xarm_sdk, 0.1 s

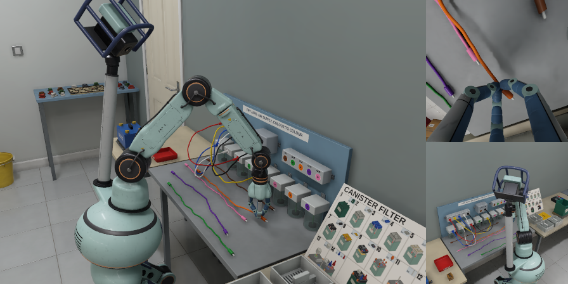R 381 -251 60, 0 1 -100, 48 -88 -1, 0, tips 0 -1 145, 10 8 145, -6 4 142. Base. Camera -397 -1257 871, 46 81 -37, 87 -49 0
arm.set_servo_cartesian([381.1, -250.7, 59.6, -179.6, -0.3, 28.9])
arm.set_gripper_position(0)
arm.move_thumb(0.0, -1.3, 145.5)
arm.move_index(10.0, 8.4, 145.3)
arm.move_middle(-6.4, 3.5, 142.5)
base.move(0.0, 0.0, 0.0)

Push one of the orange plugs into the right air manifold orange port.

arm.set_gripper_position(335)
arm.move_thumb(0.0, 35.7, 109.5)
arm.move_index(-32.0, -18.6, 94.3)
arm.move_middle(31.5, -18.6, 97.5)
base.move(-0.1, 0.0, 0.0)
